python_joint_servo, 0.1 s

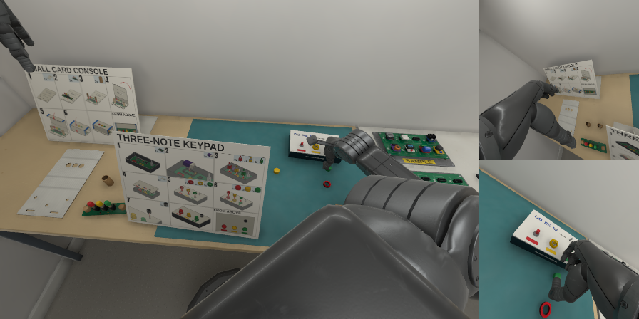R joints -43 42 36 119 23 -68 54, 239 -558 58, 0 -1 -100, 62 -79 1, 22, tips 16 21 106, 17 73 108, 7 44 74, -10 40 66, -21 39 59. L joints 88 1 -33 65 27 -108 31, 601 59 467, 0 0 -100, -100 0 0, 96, tips 15 12 123, 21 -106 124, 4 -106 125, -13 -107 122, -28 -104 102. Torso joints 361. Base. Head -35 52. Camera 54 -46 643, 50 -35 -79, -57 -82 0
right.servo_j([-0.750, 0.730, 0.625, 2.083, 0.400, -1.187, 0.948])
right.gripper.move(0.022)
right.move_thumb(0.016, 0.021, 0.106)
right.move_index(0.017, 0.073, 0.108)
right.move_middle(0.007, 0.044, 0.074)
right.move_ring(-0.010, 0.040, 0.066)
right.move_little(-0.021, 0.039, 0.059)
left.servo_j([1.539, 0.017, -0.574, 1.137, 0.469, -1.893, 0.536])
left.gripper.move(0.096)
left.move_thumb(0.015, 0.012, 0.123)
left.move_index(0.021, -0.106, 0.124)
left.move_middle(0.004, -0.106, 0.125)
left.move_ring(-0.013, -0.107, 0.122)
left.move_little(-0.028, -0.104, 0.102)
torso.move(0.361)
base.move(0.000, 0.000, 0.000)
head.move(-0.612, 0.912)

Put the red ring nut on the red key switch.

right.servo_j([-0.871, 0.726, 0.675, 2.091, 0.494, -1.027, 0.803])
right.move_middle(0.007, 0.044, 0.073)
right.move_little(-0.021, 0.040, 0.060)
left.servo_j([1.538, 0.018, -0.575, 1.138, 0.468, -1.893, 0.537])
